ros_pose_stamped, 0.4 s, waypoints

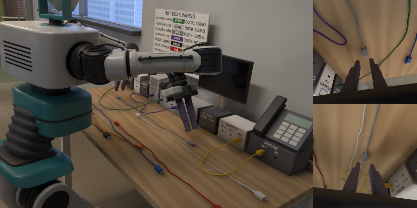R 412 -353 830, -9 -49 -87, 98 -19 0, 27. L 574 213 822, 17 47 -87, -94 35 0, 27. Base. Camera -480 -869 1284, 74 58 -34, 63 -77 6
right_pose: {position: {x: 0.4120, y: -0.3528, z: 0.8297}, orientation: {x: 0.747, y: 0.613, z: -0.198, w: 0.165}}
right_gripper: {position: 0.0268}
left_pose: {position: {x: 0.5740, y: 0.2135, z: 0.8218}, orientation: {x: -0.551, y: 0.793, z: 0.149, w: 0.211}}
left_gripper: {position: 0.0268}
base: {forward: 0.0000, left: 0.0000, turn_left: 0.000}

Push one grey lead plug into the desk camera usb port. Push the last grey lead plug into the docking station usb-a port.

right_pose: {position: {x: 0.4074, y: -0.3600, z: 0.8234}, orientation: {x: 0.767, y: 0.587, z: -0.205, w: 0.158}}
left_pose: {position: {x: 0.5738, y: 0.2138, z: 0.8217}, orientation: {x: -0.551, y: 0.793, z: 0.149, w: 0.213}}
